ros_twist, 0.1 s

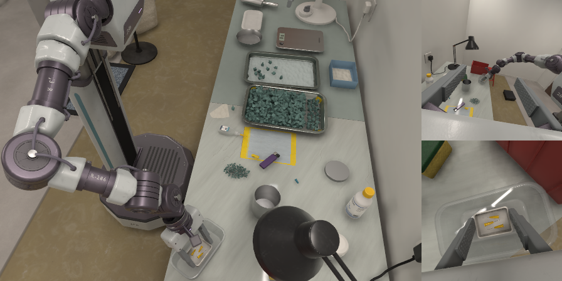R 434 -549 20, 42 -21 -88, -45 -89 0, 69. L 526 33 458, -14 -99 -7, -99 13 5, 104. Camera 522 -817 898, -12 60 -79, 98 18 -1

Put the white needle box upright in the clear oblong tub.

right_twist: {linear: {x: 0.000, y: 0.000, z: 0.000}, angular: {x: 0.00, y: 0.00, z: 0.00}}
right_gripper: {position: 0.084}
left_twist: {linear: {x: 0.000, y: 0.000, z: 0.000}, angular: {x: 0.00, y: 0.00, z: 0.00}}
left_gripper: {position: 0.104}
